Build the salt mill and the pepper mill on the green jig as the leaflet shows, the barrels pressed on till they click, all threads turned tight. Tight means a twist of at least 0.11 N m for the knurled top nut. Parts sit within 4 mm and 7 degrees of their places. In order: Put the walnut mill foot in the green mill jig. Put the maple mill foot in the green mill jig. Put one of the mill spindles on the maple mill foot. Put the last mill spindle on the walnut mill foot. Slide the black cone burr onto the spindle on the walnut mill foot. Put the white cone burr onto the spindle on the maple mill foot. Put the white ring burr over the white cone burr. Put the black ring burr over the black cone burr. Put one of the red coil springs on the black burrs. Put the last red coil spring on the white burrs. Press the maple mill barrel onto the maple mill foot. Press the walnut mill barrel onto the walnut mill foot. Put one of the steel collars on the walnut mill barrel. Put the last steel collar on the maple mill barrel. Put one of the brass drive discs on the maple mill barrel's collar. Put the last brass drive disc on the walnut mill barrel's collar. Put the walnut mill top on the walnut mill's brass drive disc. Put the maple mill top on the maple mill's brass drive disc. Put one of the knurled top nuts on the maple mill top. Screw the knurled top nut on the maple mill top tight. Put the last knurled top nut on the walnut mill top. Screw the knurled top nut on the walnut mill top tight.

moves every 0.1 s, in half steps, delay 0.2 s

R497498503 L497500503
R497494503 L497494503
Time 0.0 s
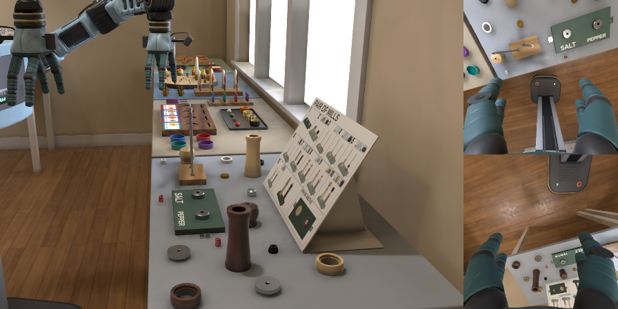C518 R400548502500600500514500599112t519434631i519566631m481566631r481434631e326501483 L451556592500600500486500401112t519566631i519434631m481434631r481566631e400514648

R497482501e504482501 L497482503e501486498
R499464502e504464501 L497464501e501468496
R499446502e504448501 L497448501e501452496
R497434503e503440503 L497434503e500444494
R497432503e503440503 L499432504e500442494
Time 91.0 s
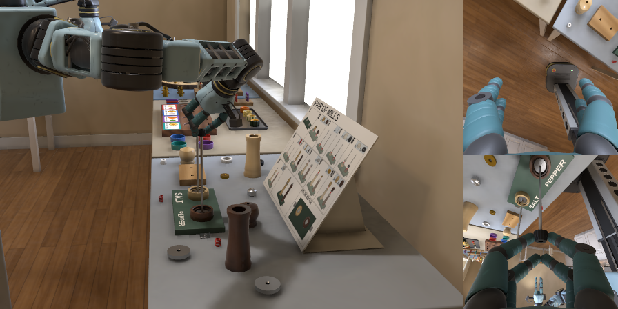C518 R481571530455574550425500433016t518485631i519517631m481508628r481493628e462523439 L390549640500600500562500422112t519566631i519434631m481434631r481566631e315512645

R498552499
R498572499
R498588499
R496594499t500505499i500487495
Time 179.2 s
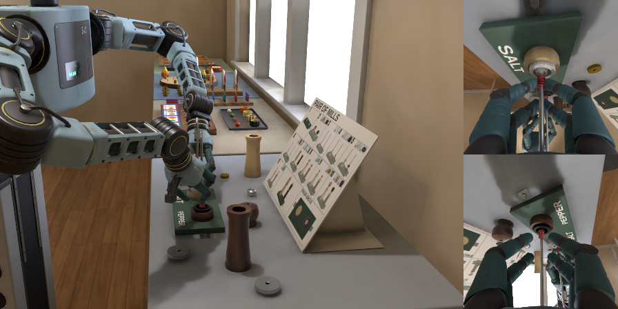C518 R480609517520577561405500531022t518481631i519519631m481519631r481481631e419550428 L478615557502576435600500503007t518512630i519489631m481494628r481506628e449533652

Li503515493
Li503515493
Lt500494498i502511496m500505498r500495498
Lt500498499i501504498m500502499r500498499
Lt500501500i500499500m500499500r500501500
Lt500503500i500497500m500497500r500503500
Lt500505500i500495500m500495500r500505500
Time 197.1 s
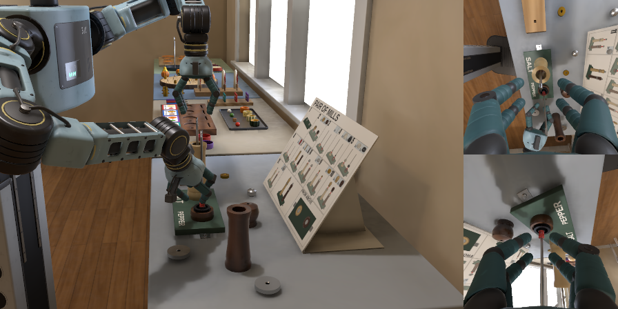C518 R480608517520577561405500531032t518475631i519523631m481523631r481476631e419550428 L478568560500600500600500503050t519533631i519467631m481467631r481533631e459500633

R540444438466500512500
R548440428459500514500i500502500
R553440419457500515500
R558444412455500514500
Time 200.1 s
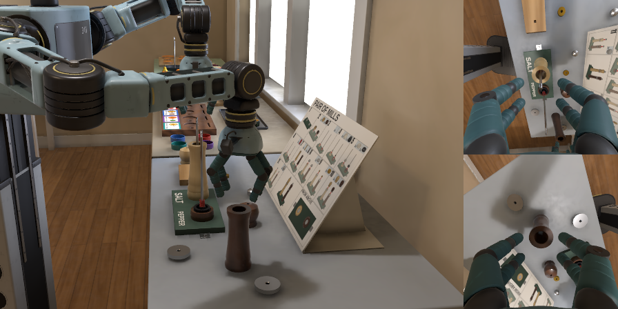C518 R505592478500600500405500531052t518466631i519534631m481534631r481466631e439536438 L478568560500600500600500503050t519533631i519467631m481467631r481533631e459500634

R497538501
R497540501
R498534499
R498526499
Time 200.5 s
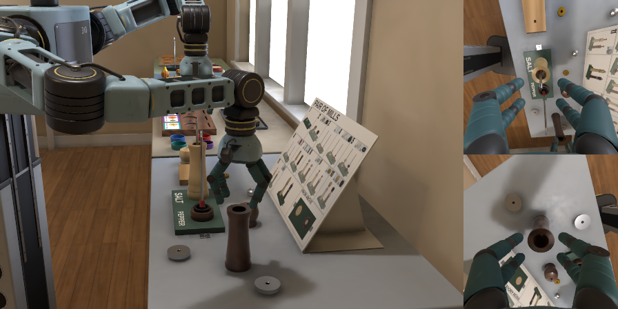C518 R505596478500600500405500531052t518466631i519534631m481534631r481466631e439538439 L478568560500600500600500503050t519533631i519467631m481467631r481533631e459500634

hold
hold
R497502501
hold
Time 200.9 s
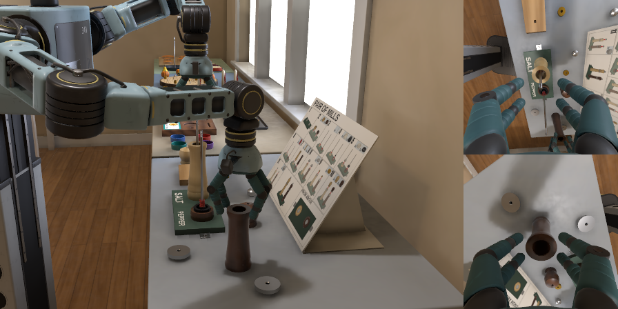C518 R505601478500600500405500531052t518466631i519534631m481534631r481466631e439540439 L478568560500600500600500503050t519533631i519467631m481467631r481533631e459500634

hold
hold
Rt500511500i500488500m500488500r500512500
Rt500504499i500493499m500493499r500507499
Rt500504500i500496500m500496500r500504500
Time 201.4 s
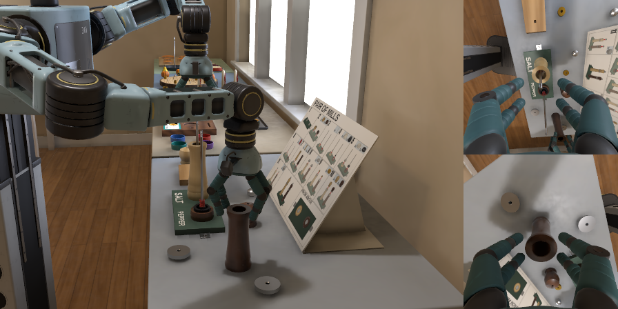C518 R505601478500600500405500531051t518466631i519534631m481534631r481466631e439540439 L478568560500600500600500503050t519533631i519467631m481467631r481533631e459500634

Rt500505500i500495500m500495500r500505500
Rt500504500
Rt500505500i500495500
Rt500505499i500492498m500492498r500508498
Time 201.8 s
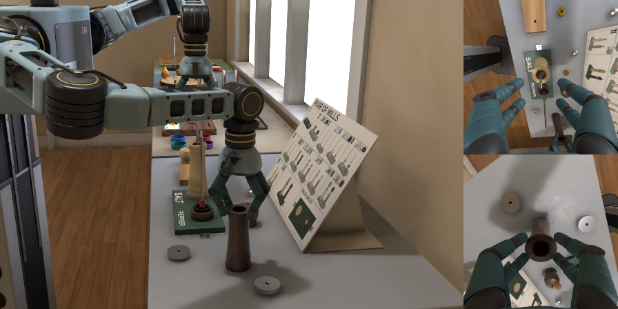C518 R505601478500600500405500531036t518474631i519527631m481526631r481474631e439540439 L478568560500600500600500503050t519533631i519467631m481467631r481533631e459500634

Rt500510497i500484495m500484495r500516495
Rt500514495i500477492m500477492r500522492
hold
R497496501t500510497i500483495m500484495r500516495 L498498506e497494501
R497492501 L497494514
R497486503 L495488532
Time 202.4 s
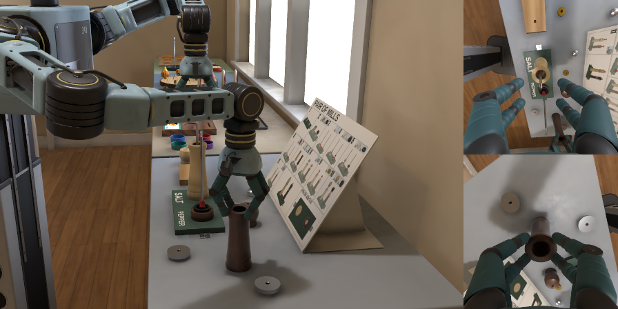C518 R505601478500600500405500531031t519477630i519524631m481523631r481477631e439540439 L478568560500600500600500503050t519533631i519467631m481467631r481533631e459500634

R496476505i500483494 L493478559
R490464516 L492468586
R485456533 L491460607
R477450549i500482494m500482494r500517494 L489456619
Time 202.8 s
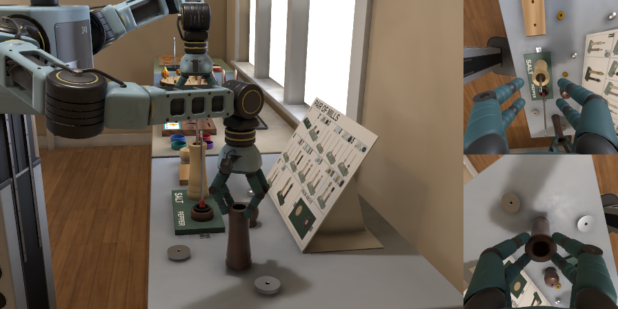C518 R505600478500600500405500531031t519477630i519524631m481524631r481477631e439539439 L478566564500600500600500503050t519533631i519467631m481467631r481533631e456499637

R473450560t500512497i500479493m500480493r500520493 L489454625
R472458556t500514495i500476491m500477491r500522491 L489454625
R479470543i500475490m500476490r500524491 L489454625
R486482527t499514495 L490456621
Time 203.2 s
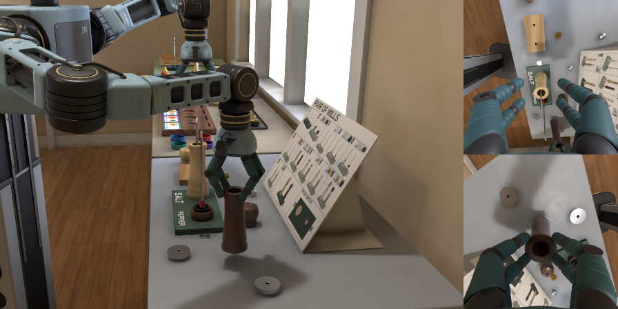C518 R502593484500600500405500531031t519477630i519524631m481523631r481477631e440537439 L477560582501600499600499503050t519533631i519467631m481467631r481533631e444503653

R491490514 L491458613
L492464592
L492474567
R498500499 L495484540
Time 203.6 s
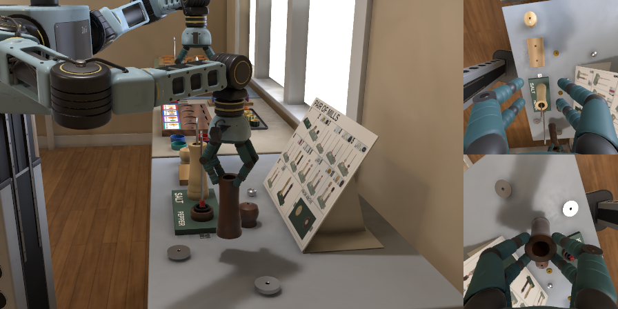C518 R500589490500600500405500531030t519477630i519524630m481523630r481477630e441536440 L475553602500600499600500503050t519533631i519467631m481467631r481533631e430510664

hold
hold
hold
hold
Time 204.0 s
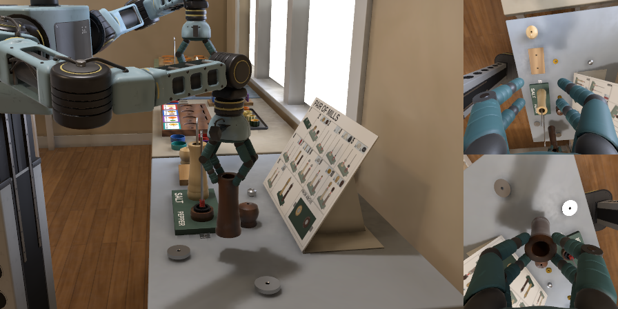C518 R500589491500600500405500531030t519477630i519524630m481523630r481477630e441536440 L475549611500600499600500503050t519533631i519467631m481467631r481533631e425513667

hold
hold
hold
R497498497
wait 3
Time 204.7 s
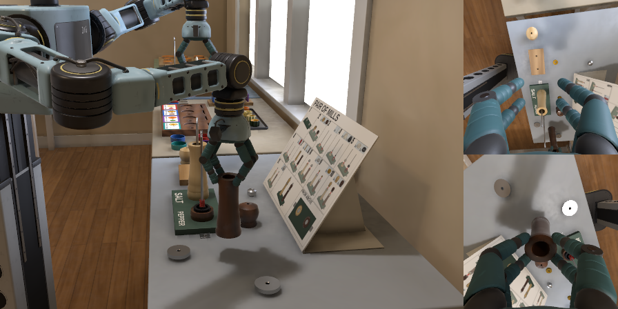C518 R500589490500600500405500531030t519477630i519524630m481523630r481477630e441536440 L475549611500600500600500503050t519533631i519467631m481467631r481533631e425513667

Re504490501
Re505468498
Re506444496
R498498499t499514496i501476491m501477491r501523491e509424499
Ri501476491m501477491r501523491e509418505 Le501492498
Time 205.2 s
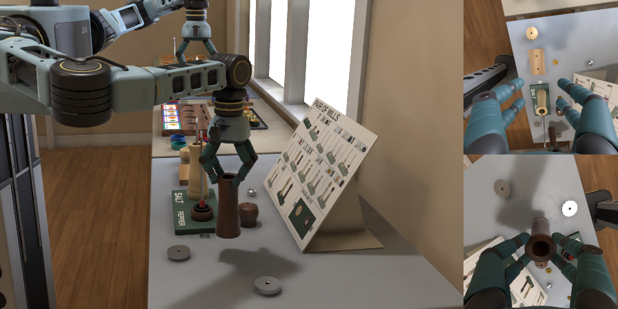C518 R500589490500600500405500531030t519477630i519524630m481523630r481477630e442535440 L475549611500600500600500503050t519533631i519467631m481467631r481533631e425513667

Ri501476491m501477491r501523491e508416509
Ri501476491m501477491r501523491e507416515
Ri501476491m501477491r501523491e507418522
Ri501476491m501477491r501523491e509416530
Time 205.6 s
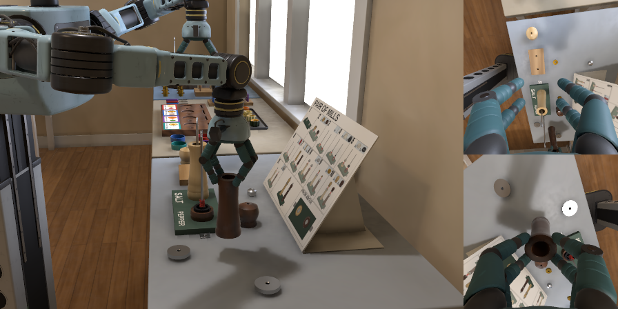C518 R500589491500600500405500531031t519477630i519524630m481523630r481477630e443522440 L475549611500600500600500503050t519533631i519467631m481467631r481533631e425513667

Ri501476491m501477491r501523491e505434527
Ri501476491m501477491r501523491
Ri501476491m501477491r501523491
Ri501476491m501477491r501523491 L497498497
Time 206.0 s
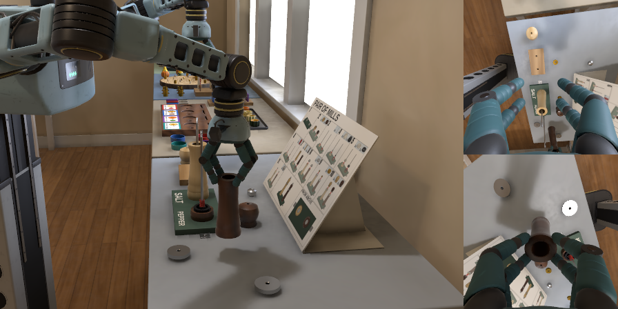C518 R500589490500600500405500531031t519477630i519524630m481523630r481477630e444508444 L475549611500600500600500503050t519533631i519467631m481467631r481533631e425513667

Ri502476491m502477491r502523491
Ri502476491m502477491r502523491
R498498499i502476491m502477491r502523491
R497494501i502476490m502477491r502523491
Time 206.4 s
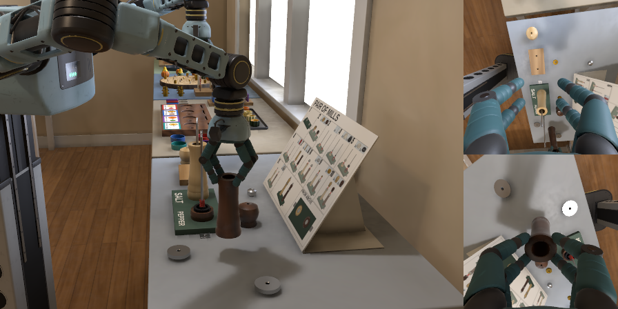C518 R500589490500600500405500531031t519477630i519524630m481523630r481477630e444507445 L475549611500600500600500503050t519533631i519467631m481467631r481533631e425513666

R496484505i502476490m502477491r502523491
R491462514i502476491m502477491r502523491
R485436525i502476491m502477491r502523491
R481410536i502476491m502477491r502523491
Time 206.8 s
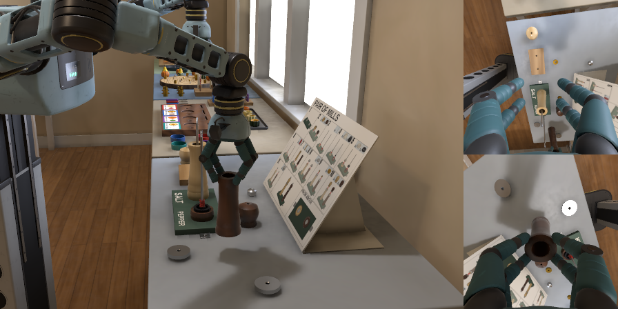C518 R499587491500600500405500531031t519477630i519524630m481523630r481477630e443506445 L475549611500600500600500503050t519533631i519467631m481467631r481533631e425513666

R479392543i502476491m502477491r502523491
R477380549i502476491m502477491r502523491
R474374550i502476491m502477491r502523491e492446525
R474372550i502476491m502477491r502523491e490444528
